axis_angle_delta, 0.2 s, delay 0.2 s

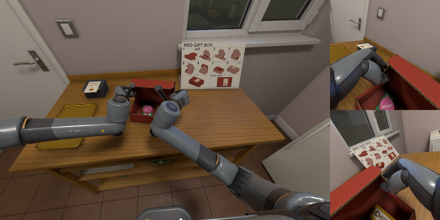R 598 -86 1005, 81 22 -55, 31 -95 7, 6, tips 16 37 123, 25 61 125, 6 58 124, -14 61 121. L 636 123 1005, 69 -46 -55, -59 -80 -7, 7, tips 17 -33 123, 24 -58 126, 6 -56 124, -14 -58 122. Base. Head -4 47. Camera 128 -6 1403, 68 -5 -73, -7 -100 0

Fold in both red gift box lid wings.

right position: -2.1 0.7 -3.3; rotation: -0.04 -0.86 0.51 1.7; gripper: 0.3; thumb: 0.1 0.3 0.0; index: 0.0 -0.4 -0.1; middle: 0.0 -0.1 0.0; ring: 0.1 -0.7 0.0
left position: -2.5 -0.1 -3.5; rotation: -0.14 -0.90 -0.42 2.3; gripper: 0.3; thumb: 0.0 -0.5 -0.2; index: 0.0 0.4 -0.3; middle: 0.0 0.0 -0.1; ring: 0.1 0.5 -0.1
base: 0.0 0.0 0.0
